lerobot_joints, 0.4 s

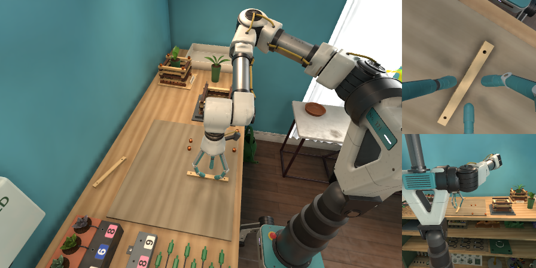R joints 106 34 -112 128 91 -72 5, 454 -56 52, 0 0 -100, 7 100 0, 39, tips 0 -26 199, 23 13 199, -23 13 199. Torso joints 356. Base. Camera 461 407 721, 5 -70 -71, -99 -10 3
{"j1.pos": 106.0, "j2.pos": 34.0, "j3.pos": -112.0, "j4.pos": 127.5, "j5.pos": 90.7, "j6.pos": -72.3, "j7.pos": 5.4, "grip.pos": 23, "thumb_x.pos": 0.0, "thumb_y.pos": -26.2, "thumb_z.pos": 199.3, "index_x.pos": 22.8, "index_y.pos": 12.8, "index_z.pos": 199.2, "middle_x.pos": -22.6, "middle_y.pos": 12.8, "middle_z.pos": 199.4, "t1.pos": 356.1, "forward.pos": 0.0, "left.pos": 0.0, "turn_left.pos": 0.0}

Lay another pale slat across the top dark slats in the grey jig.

{"j1.pos": 103.4, "j2.pos": 33.3, "j3.pos": -113.4, "j4.pos": 125.4, "j5.pos": 87.9, "j6.pos": -71.0, "j7.pos": 4.7, "grip.pos": 23, "thumb_x.pos": 0.0, "thumb_y.pos": -26.0, "thumb_z.pos": 199.3, "index_x.pos": 23.4, "index_y.pos": 12.9, "index_z.pos": 199.4, "middle_x.pos": -23.3, "middle_y.pos": 12.9, "middle_z.pos": 199.5, "t1.pos": 356.1, "forward.pos": -0.1, "left.pos": 0.1, "turn_left.pos": 0.0}
